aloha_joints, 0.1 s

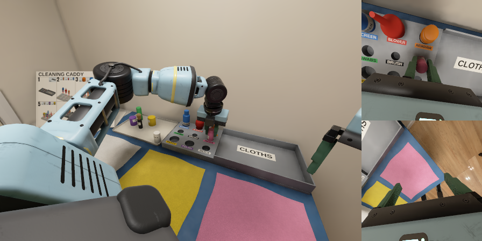R joints 149 7 -92 77 -65 97 -109, 498 19 203, 0 0 -100, 0 -100 0, 110. L joints -29 124 58 93 94 -76 63, 581 403 63, 19 11 -98, 49 -87 0, 25. Torso joints 332. Base. Head 55 30. Camera 190 74 407, 50 71 -50, 82 -57 0
[-0.502, 2.162, 1.010, 1.622, 1.642, -1.328, 1.093, 0.23, 2.595, 0.115, -1.606, 1.344, -1.126, 1.690, -1.894, 1.00, 0.332, 0.000, 0.000, 0.000, 0.961, 0.523]

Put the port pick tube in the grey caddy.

[-0.501, 2.162, 1.010, 1.622, 1.642, -1.328, 1.093, 0.40, 2.595, 0.115, -1.606, 1.344, -1.126, 1.690, -1.894, 1.00, 0.332, 0.000, 0.000, 0.000, 0.960, 0.522]
